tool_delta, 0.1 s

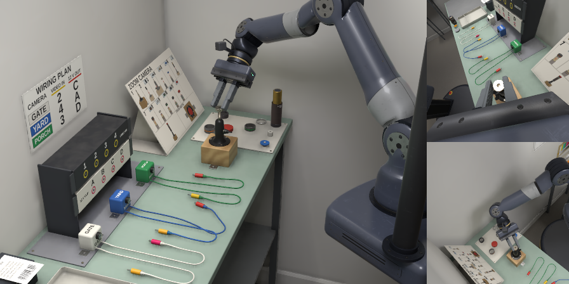R 16 745 1550, -39 70 -59, -83 0 56, 24. Camera 912, 0 49 87, 100 0 0

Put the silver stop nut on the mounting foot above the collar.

R496500503500500500496
